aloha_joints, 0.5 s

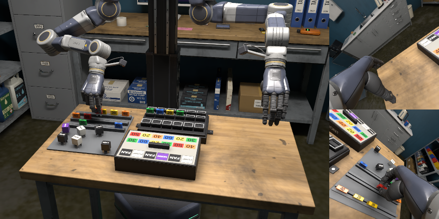R joints 64 59 -110 123 21 -76 66, 408 -160 949, -1 0 -100, 100 2 -1, 4, tips 15 36 123, 23 55 125, 6 55 125, -10 40 62, -21 39 56. L joints 76 90 -91 79 88 -52 5, 548 455 1071, 0 -1 -100, -100 -1 0, 96, tips 15 12 123, 21 -106 124, 4 -106 125, -13 -107 122, -28 -104 102. Torso joints 663. Base. Camera 1526 317 1566, -87 -16 -46, -19 98 0
[1.324, 1.579, -1.594, 1.381, 1.536, -0.907, 0.090, 1.00, 0.015, 0.012, 0.123, 0.021, -0.106, 0.124, 0.004, -0.106, 0.125, -0.013, -0.107, 0.122, -0.028, -0.104, 0.102, 1.124, 1.032, -1.920, 2.150, 0.359, -1.321, 1.160, 0.04, 0.015, 0.036, 0.123, 0.023, 0.055, 0.125, 0.006, 0.055, 0.125, -0.010, 0.040, 0.062, -0.021, 0.039, 0.056, 0.663, 0.000, 0.000, 0.000]

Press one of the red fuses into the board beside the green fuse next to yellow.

[1.324, 1.579, -1.593, 1.381, 1.536, -0.908, 0.090, 1.00, 0.015, 0.012, 0.123, 0.021, -0.106, 0.124, 0.004, -0.106, 0.125, -0.013, -0.107, 0.122, -0.028, -0.104, 0.102, 0.644, 1.052, -1.627, 2.168, 0.451, -1.696, 1.341, 0.00, 0.017, 0.055, 0.116, 0.021, 0.044, 0.121, 0.005, 0.045, 0.120, -0.009, 0.040, 0.059, -0.021, 0.040, 0.053, 0.663, 0.000, 0.000, 0.000]
